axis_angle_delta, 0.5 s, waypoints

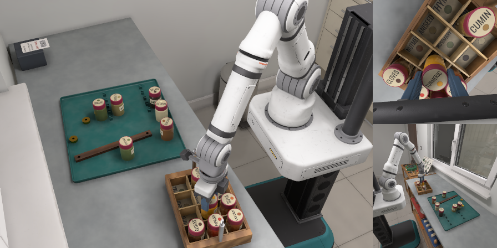R 440 229 105, 0 0 -100, -76 -65 0, 44. Base. Camera 714 812 1071, -23 -66 -71, -95 32 0

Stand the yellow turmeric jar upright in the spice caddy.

position: 0.0 0.0 -2.6; rotation: -0.22 0.28 -0.93 0.6; gripper: 5.5
base: 0.0 0.0 0.0
